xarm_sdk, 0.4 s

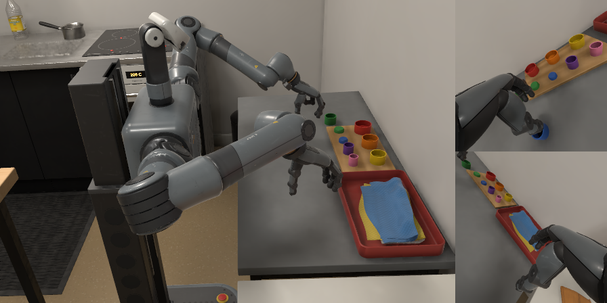R 425 -190 179, -1 0 -100, 95 32 -1, 79, tips 16 -1 124, 28 95 125, 6 95 124, -17 95 121. L 504 364 98, -1 0 -100, -98 -18 1, 53, tips 17 -12 124, 27 -81 124, 6 -81 125, -13 -40 67. Base. Camera 268 -1098 829, -4 86 -51, 100 1 -7
right.set_servo_cartesian([425.3, -190.3, 179.3, -179.4, -0.5, 109.0])
right.set_gripper_position(703)
right.move_thumb(16.2, -1.1, 123.5)
right.move_index(28.0, 94.7, 124.8)
right.move_middle(5.6, 95.0, 124.5)
right.move_ring(-16.9, 95.0, 121.0)
left.set_servo_cartesian([503.5, 363.8, 97.7, 179.4, 0.1, -79.9])
left.set_gripper_position(467)
left.move_thumb(16.5, -12.0, 123.9)
left.move_index(26.7, -81.1, 124.5)
left.move_middle(5.6, -81.4, 124.5)
left.move_ring(-13.1, -40.2, 66.5)
base.move(0.0, 0.0, 0.0)

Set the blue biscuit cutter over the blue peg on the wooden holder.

right.set_servo_cartesian([425.5, -190.3, 179.4, -179.4, -0.4, 109.0])
right.set_gripper_position(704)
right.move_thumb(16.5, -0.2, 123.6)
right.move_index(27.9, 94.9, 124.8)
right.move_middle(5.6, 95.2, 124.5)
right.move_ring(-16.8, 94.9, 120.9)
left.set_servo_cartesian([482.6, 390.1, 79.4, 179.4, 0.3, -79.6])
left.set_gripper_position(471)
left.move_thumb(16.6, -11.7, 123.9)
left.move_index(26.5, -81.3, 124.5)
left.move_middle(5.6, -81.0, 124.5)
left.move_ring(-13.2, -40.2, 66.6)
